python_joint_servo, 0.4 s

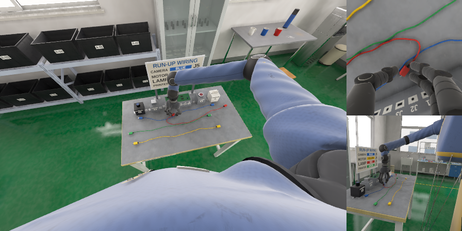R joints 74 26 -103 99 -72 -17 95, 669 -56 41, -1 0 -100, 39 92 0, 26, tips 0 -25 176, 15 24 178, -15 24 178. Torso joints 882. Camera 127 -11 883, 53 -5 -85, -9 -100 0
arm.servo_j([1.293, 0.453, -1.806, 1.723, -1.254, -0.295, 1.655])
arm.gripper.move(0.026)
arm.move_thumb(0.000, -0.025, 0.176)
arm.move_index(0.015, 0.024, 0.178)
arm.move_middle(-0.015, 0.024, 0.178)
torso.move(0.882)

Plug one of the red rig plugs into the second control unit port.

arm.servo_j([1.277, 0.454, -1.789, 1.690, -1.252, -0.300, 1.736])
arm.move_index(0.015, 0.025, 0.178)
